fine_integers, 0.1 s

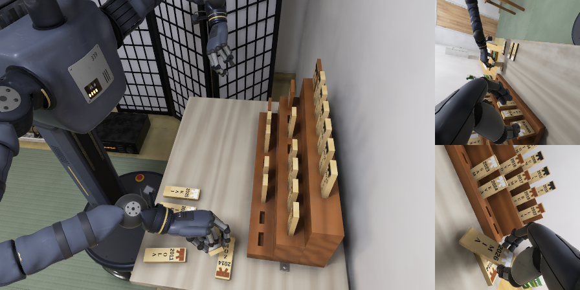R 562 -230 875, 51 -16 -85, 73 60 33, 30, tips 15 24 124, 23 69 125, 6 69 125, -10 42 57, -22 42 51. L 407 303 997, 54 -6 -84, 10 99 0, 44, tips 15 -17 124, 24 -76 125, 7 -76 125, -9 -40 66, -21 -39 59. Base. Camera 708 -489 1585, -27 60 -76, 93 36 -5
56174,-22974,87453,11992,22906,1350,2997,1481,2425,12396,2322,6924,12547,602,6920,12508,-977,4157,5674,-2179,4166,5138,40746,30346,99730,1283,25706,-399,4392,1517,-1711,12431,2423,-7576,12513,663,-7630,12523,-947,-4043,6561,-2101,-3915,5921,0,0,0

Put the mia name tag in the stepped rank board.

57151,-22242,88578,10215,22412,1477,1542,1730,5401,11323,2160,5331,12114,550,5436,11958,-1062,4227,5604,-2120,4084,5194,40744,30348,99731,1284,25700,-399,4390,1522,-1682,12428,2422,-7615,12508,660,-7622,12520,-950,-4017,6505,-2112,-3946,5882,-8,-1,-4
